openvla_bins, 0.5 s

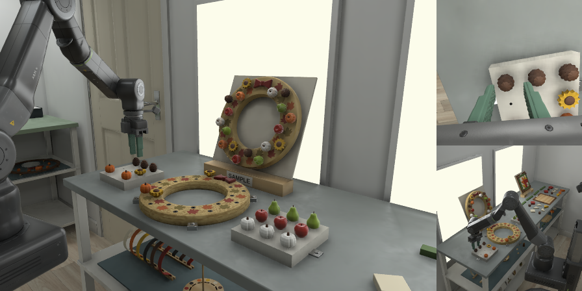R -295 24 1209, 1 97 23, 66 17 -73, 41. Base. Camera 384, 0 -97 -23

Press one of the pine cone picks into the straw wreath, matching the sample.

124 134 132 127 127 129 94 128 128 128
